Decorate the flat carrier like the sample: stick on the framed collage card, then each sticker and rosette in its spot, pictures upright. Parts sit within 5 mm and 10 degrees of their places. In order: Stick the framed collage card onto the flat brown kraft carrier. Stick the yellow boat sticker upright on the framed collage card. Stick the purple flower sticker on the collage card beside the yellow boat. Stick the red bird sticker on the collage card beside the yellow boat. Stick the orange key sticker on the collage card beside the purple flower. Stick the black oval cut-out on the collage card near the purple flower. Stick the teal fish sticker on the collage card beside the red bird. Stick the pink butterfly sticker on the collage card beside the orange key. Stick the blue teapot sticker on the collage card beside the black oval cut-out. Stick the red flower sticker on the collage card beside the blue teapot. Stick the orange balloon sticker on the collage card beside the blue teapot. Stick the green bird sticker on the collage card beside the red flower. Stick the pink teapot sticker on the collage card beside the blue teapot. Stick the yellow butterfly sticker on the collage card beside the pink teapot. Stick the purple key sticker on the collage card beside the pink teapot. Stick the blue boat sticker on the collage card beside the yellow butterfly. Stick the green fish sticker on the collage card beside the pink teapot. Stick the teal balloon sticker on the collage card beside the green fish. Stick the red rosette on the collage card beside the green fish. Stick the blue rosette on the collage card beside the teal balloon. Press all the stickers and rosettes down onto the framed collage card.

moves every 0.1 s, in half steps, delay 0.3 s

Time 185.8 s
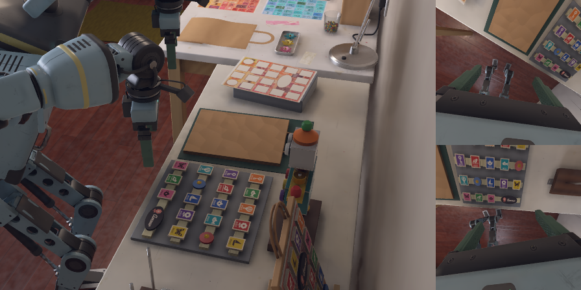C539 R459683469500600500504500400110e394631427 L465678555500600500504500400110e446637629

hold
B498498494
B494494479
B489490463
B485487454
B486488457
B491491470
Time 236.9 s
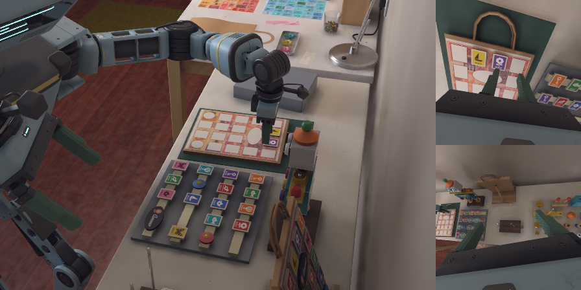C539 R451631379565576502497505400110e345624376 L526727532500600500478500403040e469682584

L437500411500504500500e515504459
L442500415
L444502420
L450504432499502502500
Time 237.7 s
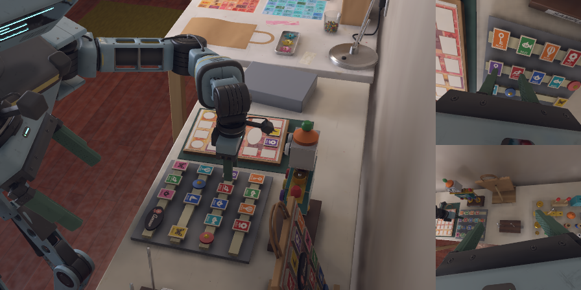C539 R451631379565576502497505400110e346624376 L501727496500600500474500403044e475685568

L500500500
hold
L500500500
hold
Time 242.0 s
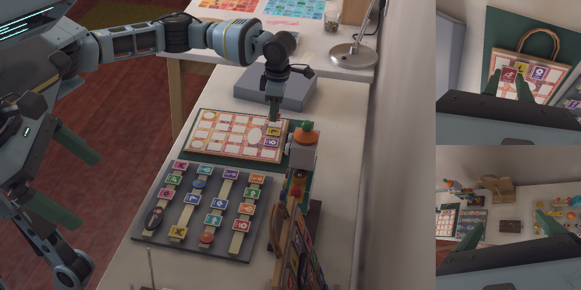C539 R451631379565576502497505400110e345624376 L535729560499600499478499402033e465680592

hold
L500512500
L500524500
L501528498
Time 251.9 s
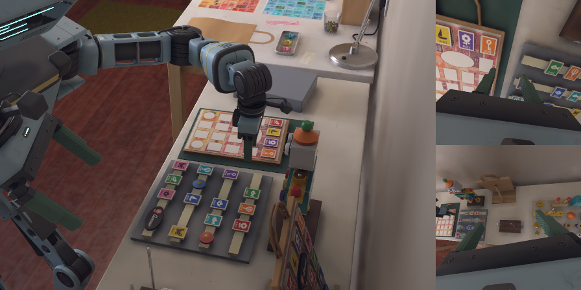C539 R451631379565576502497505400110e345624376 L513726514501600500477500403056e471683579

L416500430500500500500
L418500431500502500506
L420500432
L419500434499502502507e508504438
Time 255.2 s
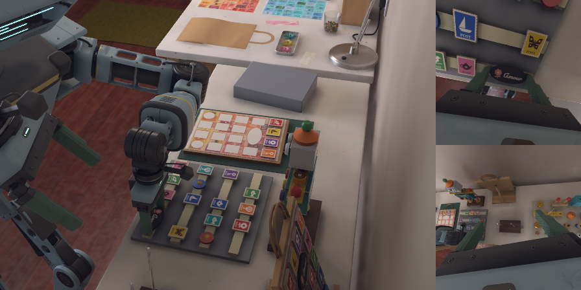C539 R451631379565576502497505400110e345624376 L457736468501600500474500403077e476690542

L516462520
L530470538
L546484556e504482564
L559494572501500503500e499484580
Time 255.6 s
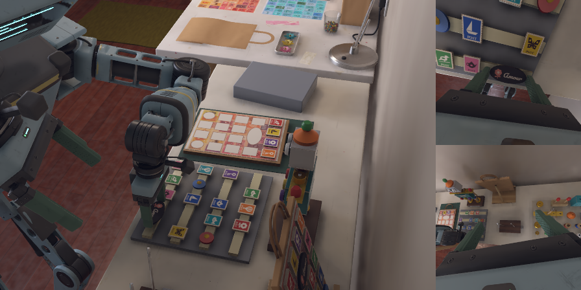C539 R451631379565576502497505400110e345624376 L458731469501600500474500403077e476688543

L565498579502498501500
L568500582
L566500582
L566500582500498500500
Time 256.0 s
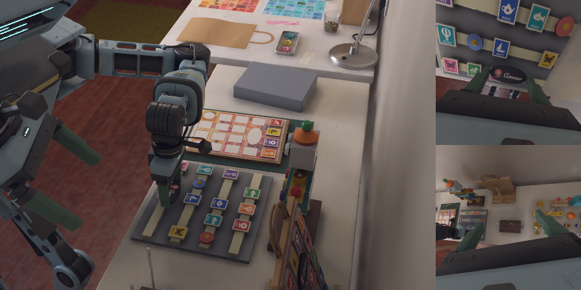C539 R451631379565576502497505400110e345624376 L468728482500600500474500403077e477685556

L568500582
L568500582
L566500582e475486559
L564500581e476484553
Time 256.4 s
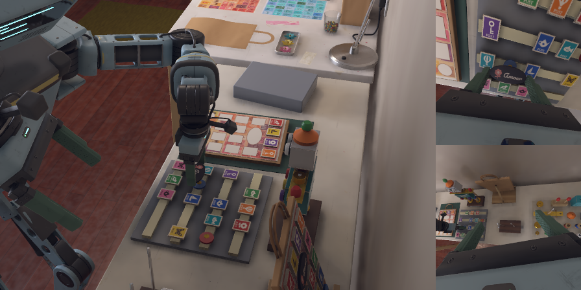C539 R451631379565576502497505400110e345624376 L483727500500600499476499403077e473683574

L566500582503498499500e476488548
L566500582e480488537
L568500582500498500500
L565500579500498500500
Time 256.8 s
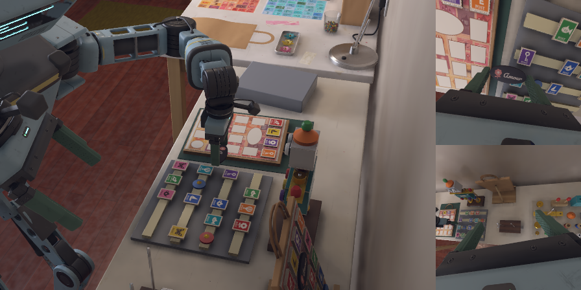C539 R451631379565576502497505400110e345624376 L495728516500600499476499403077e467681588

L560500575
L555506571
L549510559
L532512537
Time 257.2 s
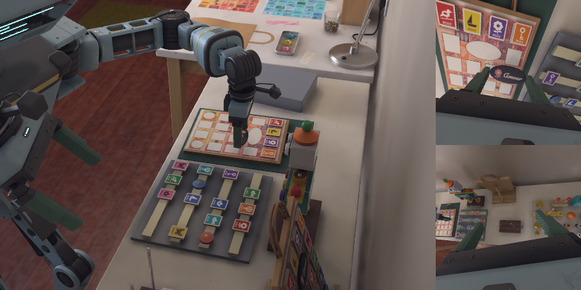C539 R451631379565576502497505400110e345624376 L511727536500600500477500403077e463679596

L516512520501498498500
L506508507
hold
L500500500
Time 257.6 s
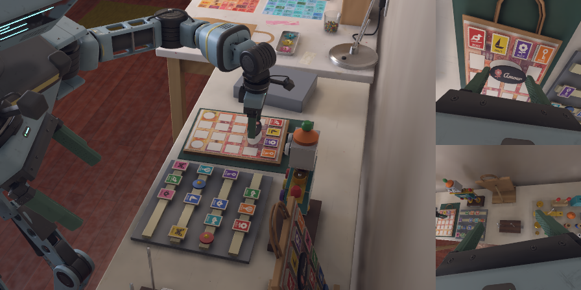C539 R451631379565576502497505400110e345624376 L520730547500600500477500403077e461679598

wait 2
L500512500
L499524502499502502500
L499528502
L500524500
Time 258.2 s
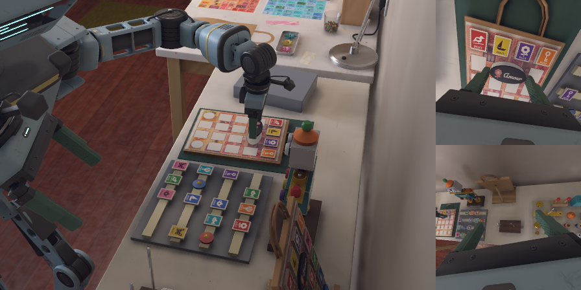C539 R451631379565576502497505400110e345624376 L520731548500600500478500402077e461679598

L498518499
L499510497
L501504498
hold
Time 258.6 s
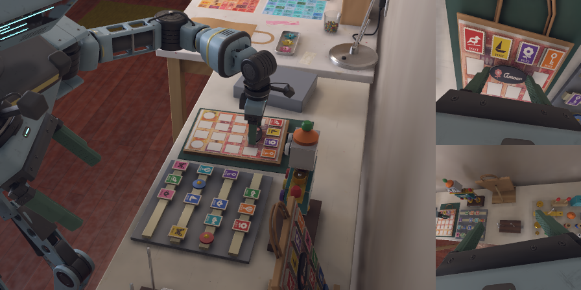C539 R451631379565576502497505400110e345624376 L520736548499600500477500403077e461681598

L500502500
L500500500500500500510
L500500500500500500504
hold
hold
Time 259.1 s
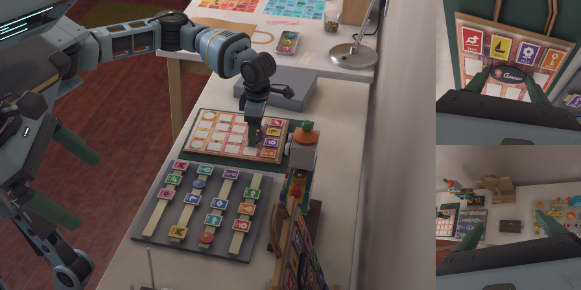C539 R451631379565576502497505400110e345624376 L520737548500600500477500403077e461681598

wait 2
L500490500
L500480500
L498464495
L495456485500500500497
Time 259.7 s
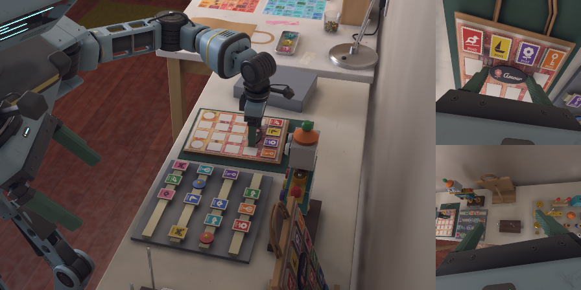C539 R451631379565576502497505400110e345624376 L520737548500600500477500403081e461681598

L488464462
L480478440500500500494e516496476
L472490421500502500500e523496466
L468496411500502500496
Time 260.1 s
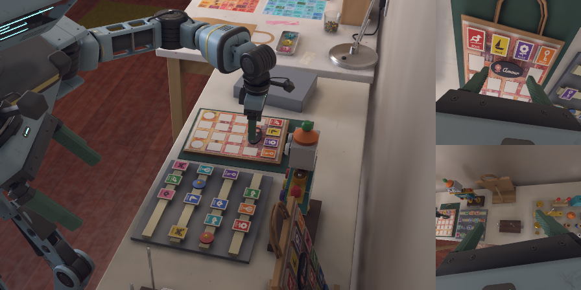C539 R451631379565576502497505400110e345624376 L520730546500600500477500403079e462679597

L466500406
L466500406500500500495
L466502406
L465502403500502500496
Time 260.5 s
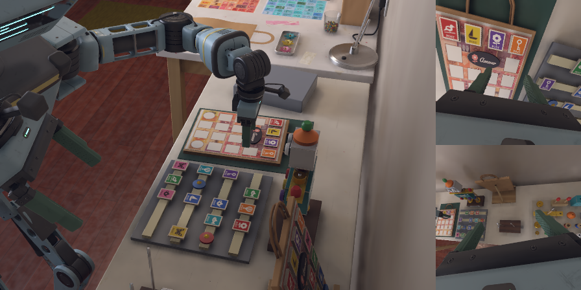C539 R451632379565576502497505400110e346624376 L514727530500600500476500403069e466679591

L465500403e524502432
L465500403498502499495
L466500406
L467500408499502502496
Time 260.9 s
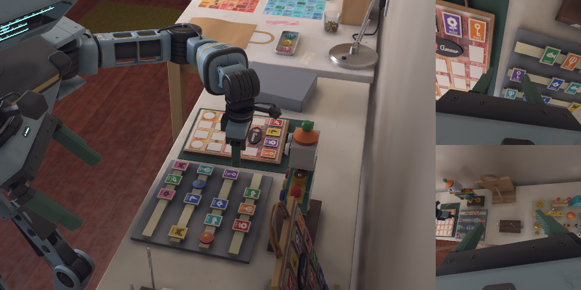C539 R451631379565576502497505400110e345624376 L507727509500600500476500403060e472682578

L467500408
L466500406500500500495
L469502413e502496427
L471506423498502499500
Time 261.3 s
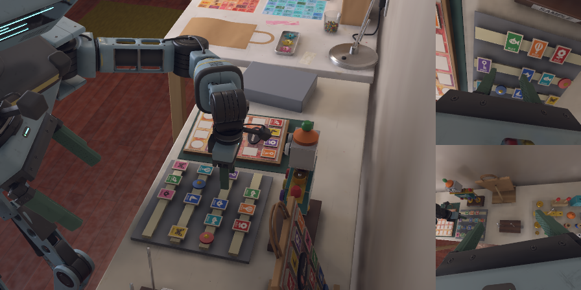C539 R451631379565576502497505400110e345624376 L499727488500600500474500403051e476683561

L480508448
L489508474
L498504490
hold
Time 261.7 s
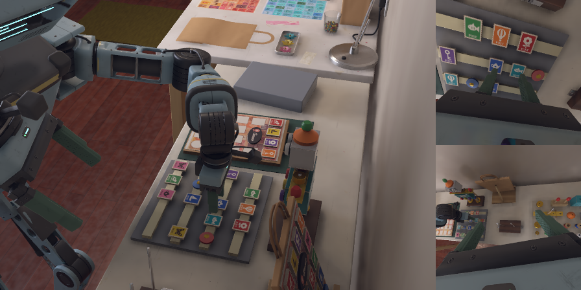C539 R451631379565576502497505400110e345624376 L492727469500600500474500403046e477683544

hold
hold
L500514500
L500526500
L500530500
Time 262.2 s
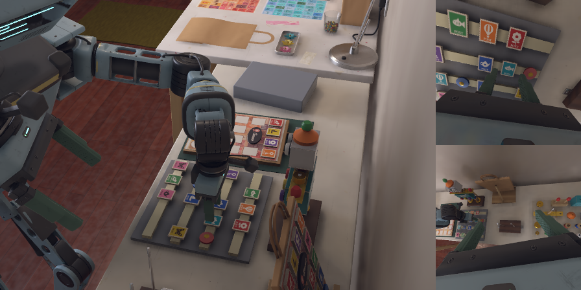C539 R451631379565576502497505400110e345624376 L491728465500600500474500404046e477684541

L500528500
L500520500
L500514500
hold
